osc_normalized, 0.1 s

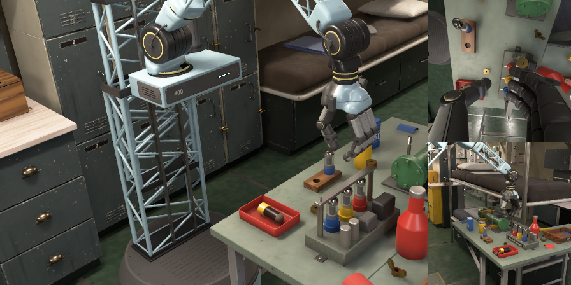R 802 -3 204, 1 1 -100, 100 10 1, 34, tips 0 -30 176, 30 27 178, 0 28 178, -30 27 178. Camera 1500 -961 826, -70 55 -45, 65 76 -9

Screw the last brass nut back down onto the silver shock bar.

[-0.026, -0.021, -0.026, 0.000, -0.001, 0.217, 0.56, 0.000, 0.000, 0.000, 0.000, 0.000, 0.000, 0.000, 0.000, 0.000, 0.000, 0.000, 0.000]
